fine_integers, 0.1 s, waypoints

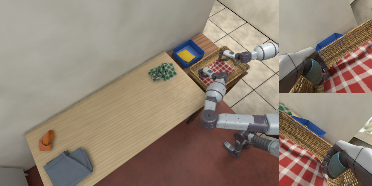R 807 -141 -1, 27 2 -96, 96 6 27, 1, tips 21 48 151, 30 67 154, 6 71 153. L 783 145 -1, 27 2 -96, -96 -6 -27, 2, tips 21 -47 151, 30 -69 154, 6 -71 153. Base. Camera 367 1133 1500, 37 -22 -90, -58 -82 -4
80652,-14113,-52,20097,21467,2957,120,2067,4751,15130,2967,6726,15383,609,7096,15298,78294,14471,-128,-21332,20031,-2811,214,2068,-4707,15149,2982,-6855,15404,559,-7066,15327,0,0,0

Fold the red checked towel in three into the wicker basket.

81140,-14103,0,19944,21479,3197,2593,2124,3433,15329,2971,7954,15517,607,8162,15452,78828,14575,-26,-21212,19929,-2910,2716,2180,-3404,15298,3007,-8179,15386,572,-8147,15459,0,77,0
